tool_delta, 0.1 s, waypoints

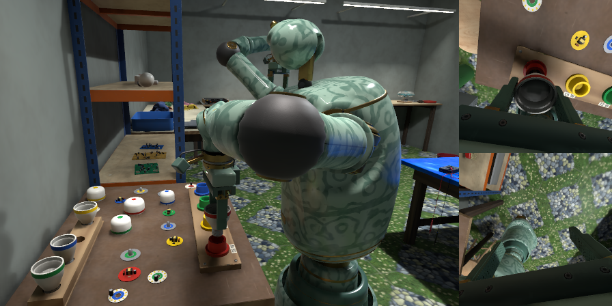R 218 74 1314, 0 100 -1, 65 1 76, 110. L -21 309 578, 0 100 1, -27 -1 96, 58. Base. Camera 411, 0 27 96, 100 -2 0

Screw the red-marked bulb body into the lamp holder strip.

R500500501499500500500 L500500512501500499494 B500500500
